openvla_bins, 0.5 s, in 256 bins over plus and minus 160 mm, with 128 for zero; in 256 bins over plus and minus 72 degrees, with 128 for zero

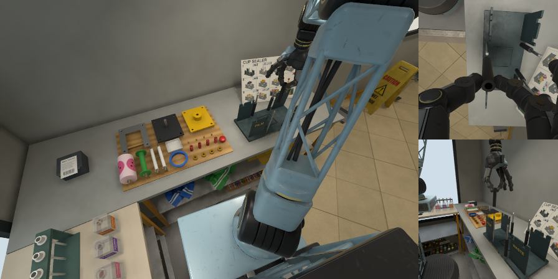R 361 -265 832, -1 59 81, -41 -74 54, 12, tips 0 -19 175, 30 96 176, 0 16 178, -30 94 176. Base. Head -19 53. Camera 888, 0 -60 -80

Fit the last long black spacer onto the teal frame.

130 134 137 128 128 128 0 128 128 128 128 128 128 128 128 128 128 128 128 128 128 128 128 128
